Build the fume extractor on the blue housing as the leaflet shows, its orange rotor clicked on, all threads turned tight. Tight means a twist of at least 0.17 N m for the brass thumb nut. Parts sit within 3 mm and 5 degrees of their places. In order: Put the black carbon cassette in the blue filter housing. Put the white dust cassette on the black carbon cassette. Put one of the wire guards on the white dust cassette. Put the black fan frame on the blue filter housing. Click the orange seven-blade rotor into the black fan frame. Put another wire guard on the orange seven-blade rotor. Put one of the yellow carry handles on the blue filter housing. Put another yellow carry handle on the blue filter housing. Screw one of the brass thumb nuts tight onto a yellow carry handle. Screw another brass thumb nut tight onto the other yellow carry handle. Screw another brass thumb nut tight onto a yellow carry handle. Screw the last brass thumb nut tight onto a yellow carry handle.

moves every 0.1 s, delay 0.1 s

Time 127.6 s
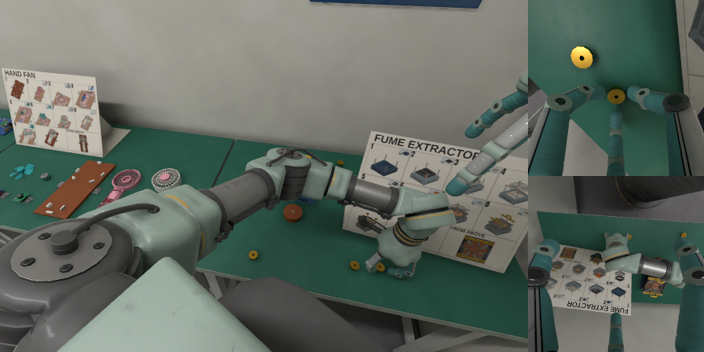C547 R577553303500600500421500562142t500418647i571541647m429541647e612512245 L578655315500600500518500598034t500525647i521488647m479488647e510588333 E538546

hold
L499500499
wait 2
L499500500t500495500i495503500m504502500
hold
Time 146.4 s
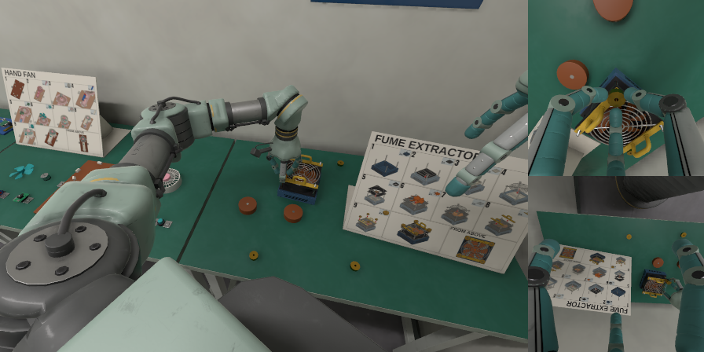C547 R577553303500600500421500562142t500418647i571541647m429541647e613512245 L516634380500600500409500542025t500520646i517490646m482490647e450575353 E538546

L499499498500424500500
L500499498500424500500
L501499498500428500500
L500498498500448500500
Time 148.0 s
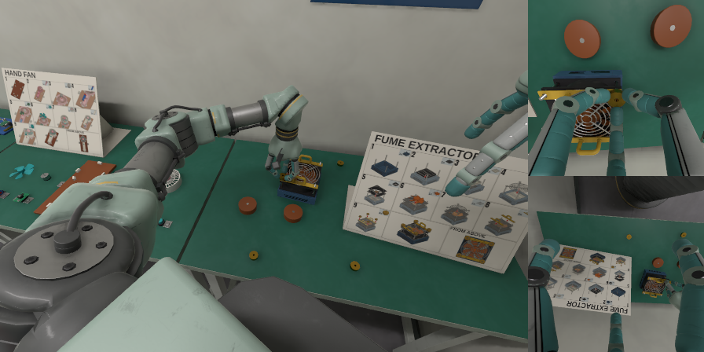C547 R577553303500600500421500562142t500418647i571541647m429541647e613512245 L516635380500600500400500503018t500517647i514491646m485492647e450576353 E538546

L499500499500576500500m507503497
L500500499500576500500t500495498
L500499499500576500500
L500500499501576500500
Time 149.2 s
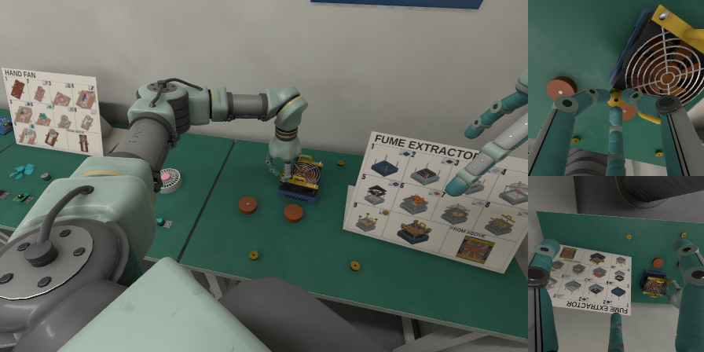C547 R577553303500600500421500562142t500418647i571541647m429541647e613512245 L515635380500600500590500544018t500517646i514491646m485492646e451562355 E538546

L500500498500576500500
L500500498500576500500
L500499498500576500500
L500499498500576500500
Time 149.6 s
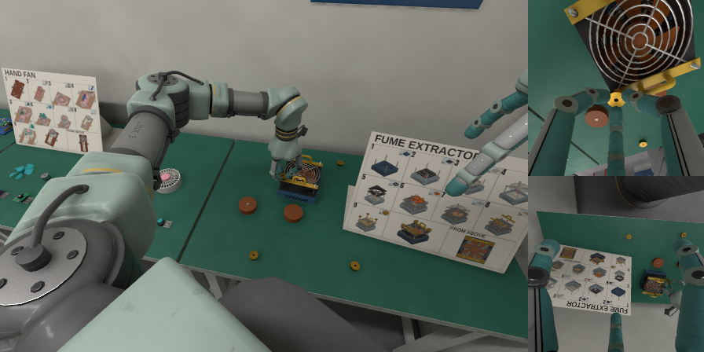C547 R577553303500600500421500562142t500418647i571541647m429541647e613512245 L515635380500600500591500459018t500517646i514491646m486492646e451559355 E538546

L500499498500576500500
L500500498500577500500i495506497m507502497
L500499498500577500500
L500499498500576500500
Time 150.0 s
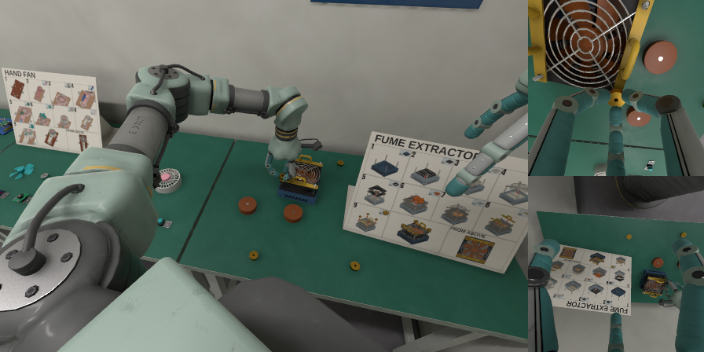C547 R577553303500600500421500562142t500418647i571541647m429541647e613512245 L515635380500600500525500403018t500517646i515492646m486491646e452555356 E538546

L500499498500572500500
L500500498500552500500
hold
hold
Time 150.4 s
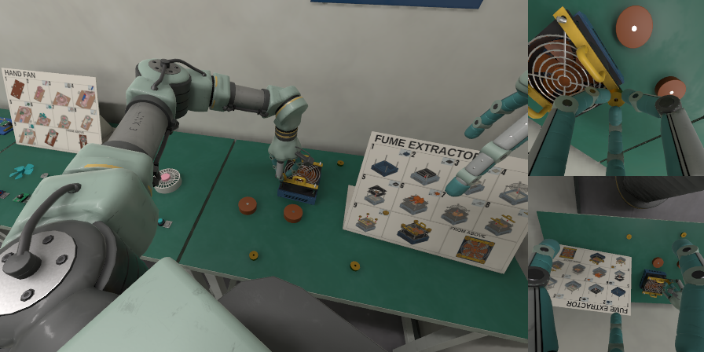C547 R577553303500600500421500562142t500418647i571541647m429541647e613512245 L515635380500600500461500408017t500517646i515492646m486491646e453553356 E538546

hold
hold
Li494505497m505504497
L500499498500495500500t500498499i497502499m503502499
L500497498500485500500t500499500i500501500m500499500
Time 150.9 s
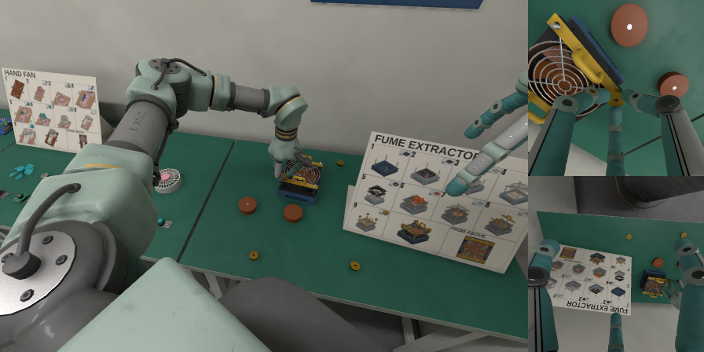C547 R577553303500600500421500562142t500418647i571541647m429541647e613512245 L515635380500600500459500409017t500517646i515492646m486491646e453553356 E538546

L500497498500469500500t500502500i501499500m499499500
L500497498500449500500t500503500i502499500m498499500
L500498498500435500500
L500498499500427500500m498500500
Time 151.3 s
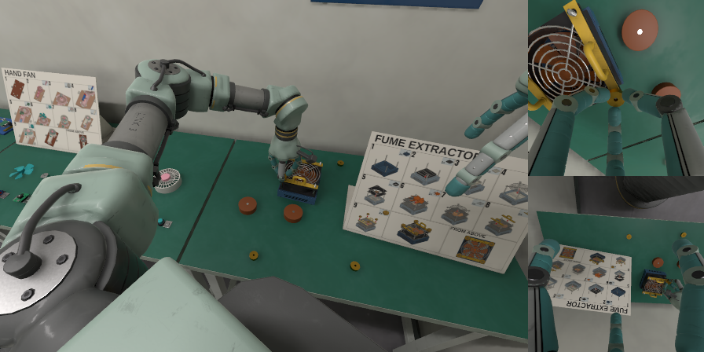C547 R577553303500600500421500562142t500418647i571541647m429541647e613512245 L515634380500600500497500400021t500519646i516491646m485489646e452554356 E538546

L500498499500425500500i501499500m498500500
L500498499500424500500
L500498498500424500500e499513499
L500498498500424500500m499500500
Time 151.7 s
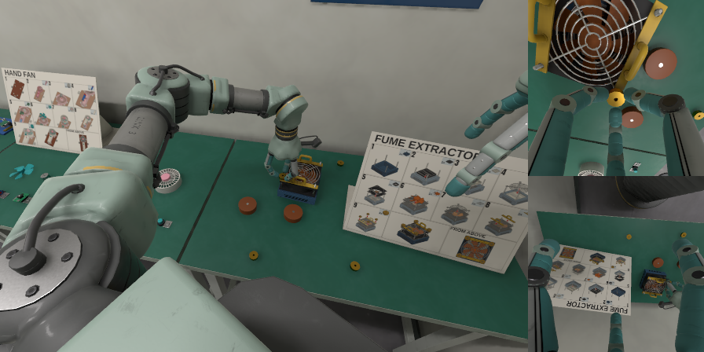C547 R577553303500600500421500562142t500418647i571541647m429541647e613512245 L515634380500600500575500433024t500520646i517490646m483490646e451558355 E538546

L500498498500424500500t500501500
L500498499500424500500
L500499499500424500500
L500498499500424500500
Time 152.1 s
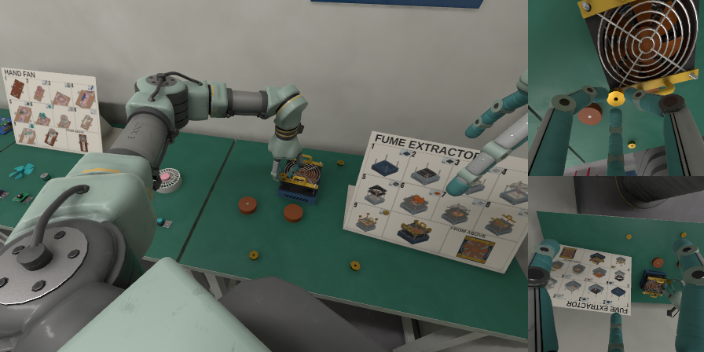C547 R577553303500600500421500562142t500418647i571541647m429541647e613512245 L515634380500600500599500516025t500521646i517490646m482489646e450561355 E538546

L500499498500424500500
L501498498500424500500
L500499498500424501500
L500498498500424501500
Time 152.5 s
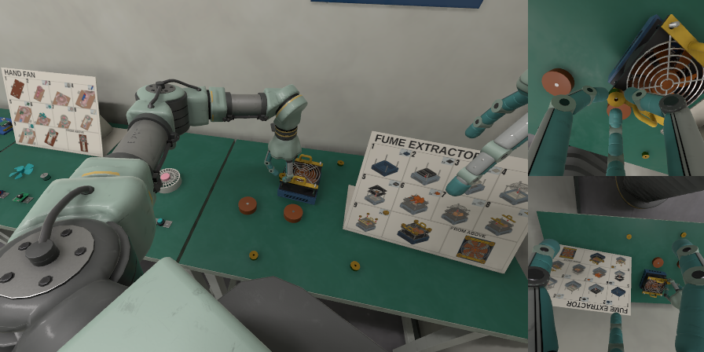C547 R577553303500600500421500562142t500418647i571541647m429541647e613512245 L515634380501600500550500586025t500521646i517490646m482489646e450565354 E538546

L500498498500424500500
L500498498500424500500
L500499499500424500500
L500499499500424500500
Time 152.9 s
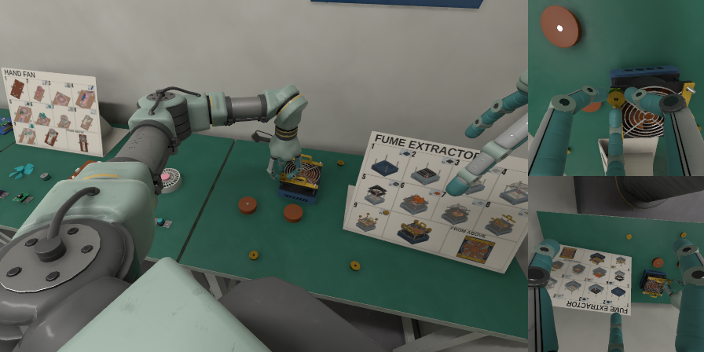C547 R577553303500600500421500562142t500418647i571541647m429541647e613512245 L515634380500600500465500594025t500521646i517490646m482490646e450569354 E538546

L501499499500424500500
L500498498500424500500
L500498498500424500500e506519496
L500498498500424500500
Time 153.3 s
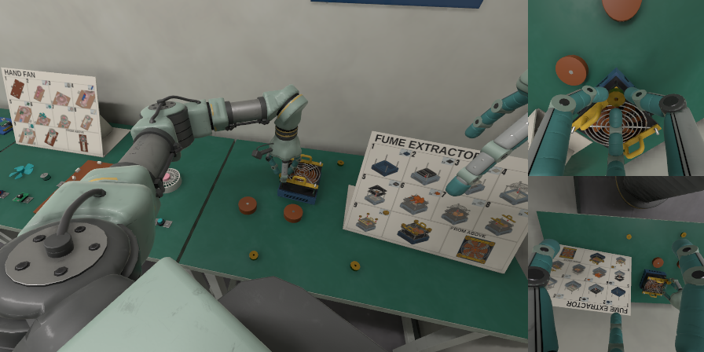C547 R577553303500600500421500562142t500418647i571541647m429541647e613512245 L515634380500600500405500532025t500521646i517490646m482490646e450575353 E538546

L500499498500424500500
L500499499500424500500
L500499499500437500500
L500498499500461500500
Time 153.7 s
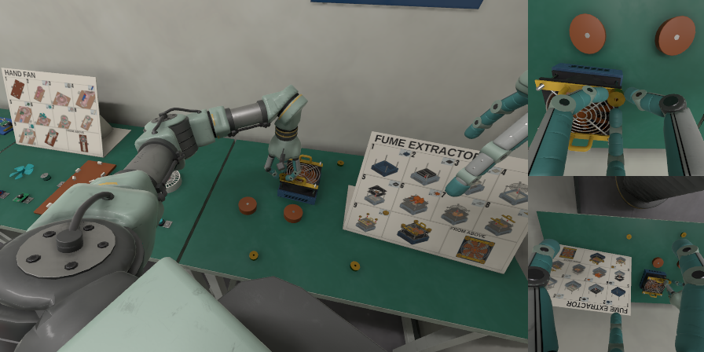C547 R577553303500600500421500562142t500418647i571541647m429541647e613512245 L516634380500600500415500448025t500521646i517490646m482490646e451581351 E538546

hold
L500498498500495500500i501499500
hold
hold
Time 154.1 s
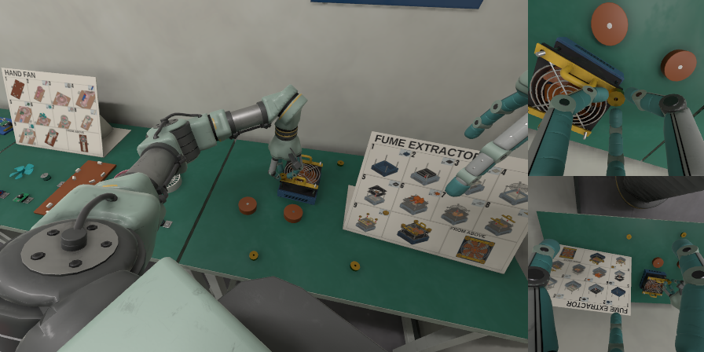C547 R577553303500600500421500562142t500418647i571541647m429541647e613512245 L515634380500600500430500429025t500521646i518490646m482490646e451582351 E538546

L500500498500510500500t500496500i497502500m503502500
L500501499500522500500t500495500i496502500m504503500
L500501499500542500500
L500500499501558500500t500501500i497502500m500501500
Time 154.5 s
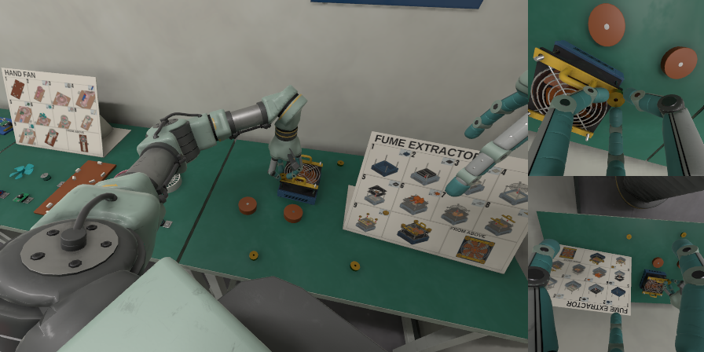C547 R577553303500600500421500562142t500418647i571541647m429541647e613512245 L515635380500600499420500440020t500518647i515491646m484491647e451580351 E538546

L500500498501569500500t500497498i497502498m505501498
L500500498500574500500t500494497i494504496m508502496
L500499498500576501500i495505497
L500499498500576501500t500495498m508501497
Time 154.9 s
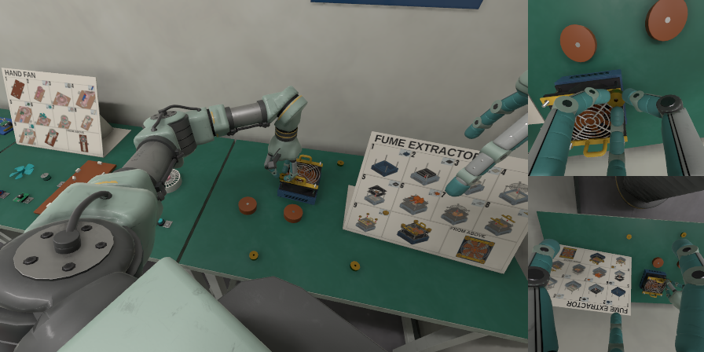C547 R577553303500600500421500562142t500418647i571541647m429541647e613512245 L515635380500600500401500514017t500517646i514491646m485493646e450575353 E538546

L500499498500576500500
L500499498500576500500m507500498
L500499498500576500500
L500499498500576500500
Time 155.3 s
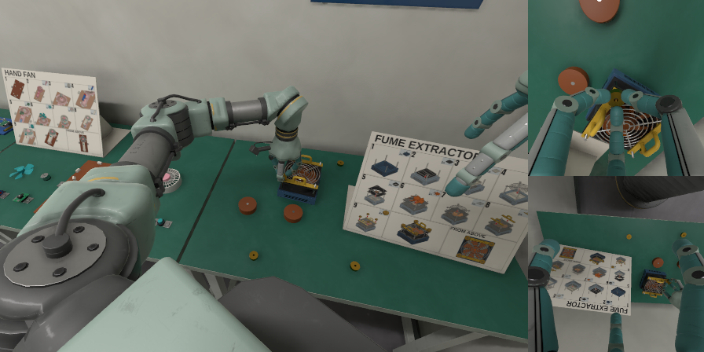C547 R577553303500600500421500562142t500418647i571541647m429541647e613512245 L516635380500600500449500586017t500516646i514492646m486493646e450570354 E538546

L500499499500576500500
L499499499500576500500
L499500499500576500500t500497499i495504497
L499500499500576500500i495503497m505503497
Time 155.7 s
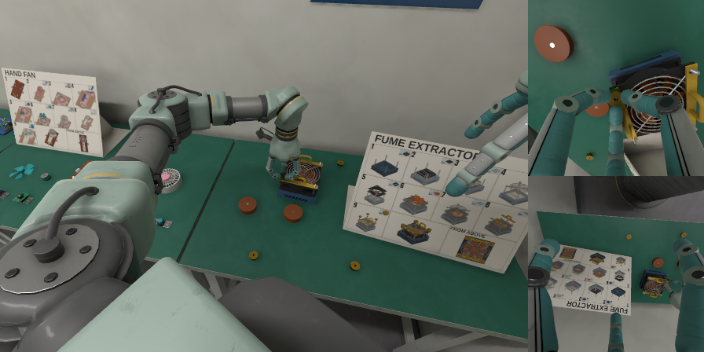C547 R577553303500600500421500562142t500418647i571541647m429541647e613512245 L516635380500600500534500594014t500515645i514492646m487492646e450565355 E538546

L500500499500576500500m505503498
L500501499501576500500t500497499i495503498m505503498
L500501499501577500500i494504497m506503497
L500501499500577500500t500496499
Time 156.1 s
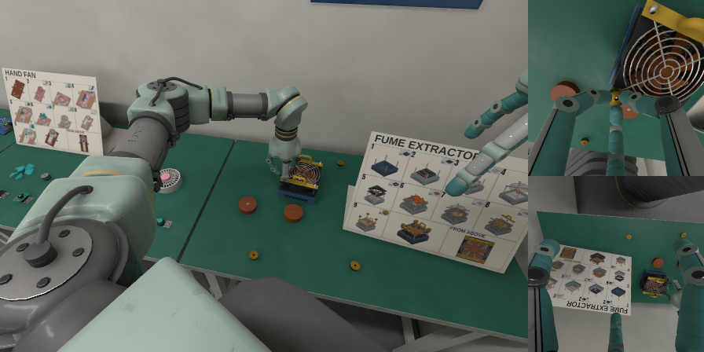C547 R577553303500600500421500562142t500418647i571541647m429541647e613512245 L515635380500600500590500544012t500514645i512492645m488493645e451562355 E538546

L501501499500577500500m507503497
L501501499500576500500
L501501499500576500500i494505497
L501501498500576500500
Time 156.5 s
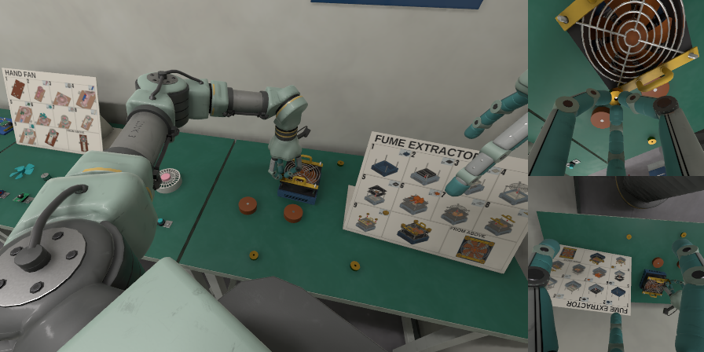C547 R577553303500600500421500562142t500418647i571541647m429541647e613512245 L515635380500600500585500448011t500512644i512492645m488494645e451558356 E538546

L501501498500576500500
L501501498500576500500
L501501498500577500500
L500501498500573500500
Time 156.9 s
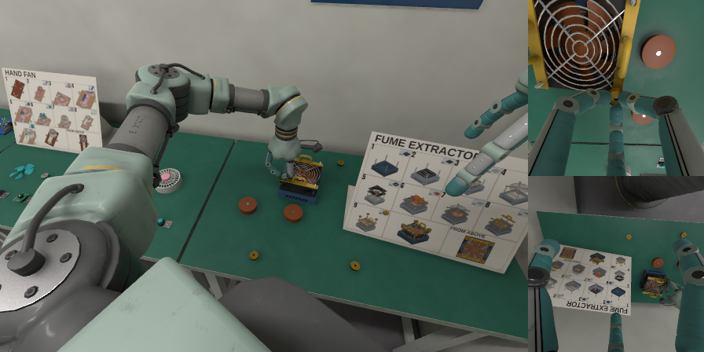C547 R577553303500600500421500562142t500418647i571541647m429541647e613512245 L516635380500600500514500401011t500512644i512492645m488493645e452554356 E538546

L500501498500552500500
L500501498500528500500
hold
hold
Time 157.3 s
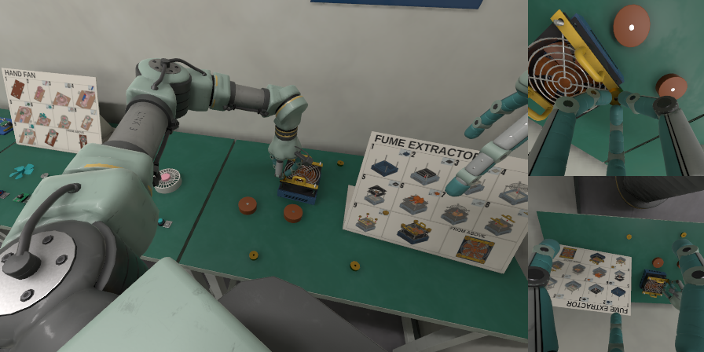C547 R577553303500600500421500562142t500418647i571541647m429541647e613512245 L515635380500600500459500409011t500512644i512492645m488494645e453553356 E538546

hold
hold
L500499497500490500500t500499499i495504497m506503497
L500498497500478500500t500503500i499501499m501500499
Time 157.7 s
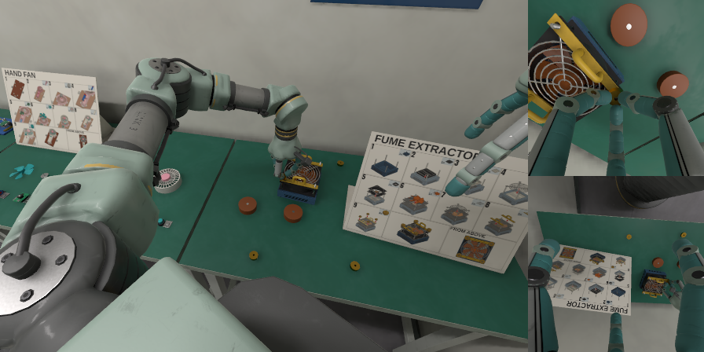C547 R577553303500600500421500562142t500418647i571541647m429541647e613512245 L515635380500600500458500409011t500512644i512492645m488494645e453553356 E538546

L500498497500458500500t500507502i504498501m496497501
L500498497500441500500t500509502i505497501m494497501
L500498498500429500500t500507502i506496502m493497502
L500498499500425500500
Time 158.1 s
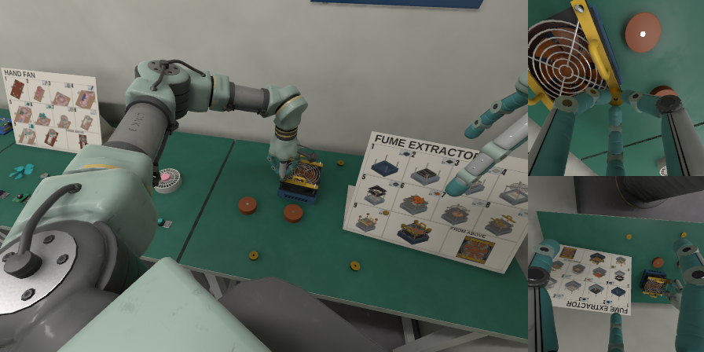C547 R577553303500600500421500562142t500418647i571541647m429541647e613512245 L515634380500600500496500400018t500517646i514492646m486491645e452554355 E538546

L501498499500424500500i502499501m498499501
L501498499500424500500
L500499499500424500500
L500498499500424500500
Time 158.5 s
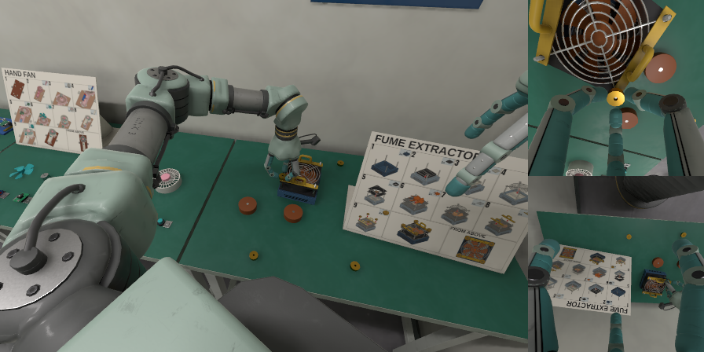C547 R577553303500600500421500562142t500418647i571541647m429541647e613512245 L516634380500600499581499442026t500521646i518489647m482489647e451558355 E538546

L500498498500424500500
L500498498500424501500
L500499498500424501500
L500499499500424501500
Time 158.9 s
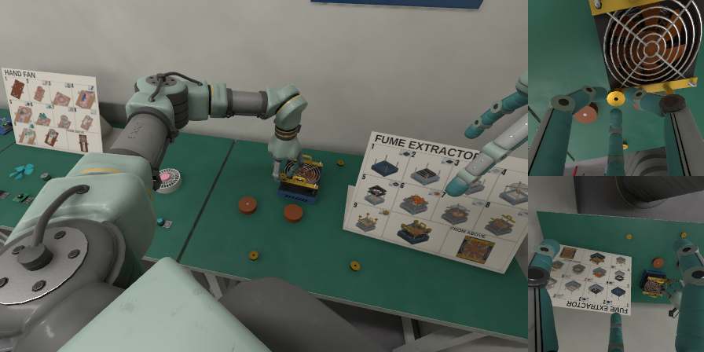C547 R577553303500600500421500562142t500418647i571541647m429541647e613512245 L515634380500600499597500526026t500521646i518489647m482489647e451561355 E538546

L501499498501424500500
L501498498501424500500
L500498498500424500500e502517498
L500498499500424500500
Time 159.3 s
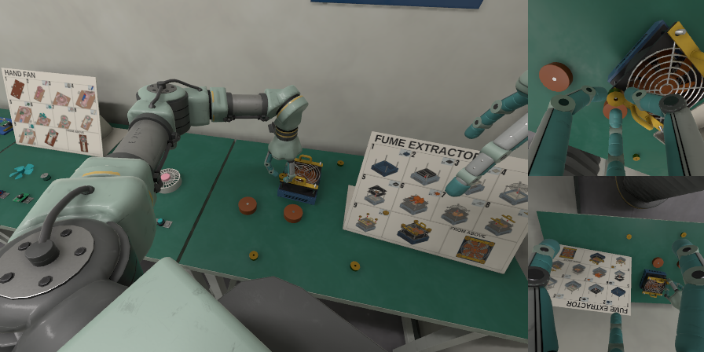C547 R577553303500600500421500562142t500418647i571541647m429541647e613512245 L516634380500600500541500591026t500521646i518489647m482489647e450565354 E538546

L500499499500424500500
L500498498500424500500
L500498498500424500500
L500499498500424500500
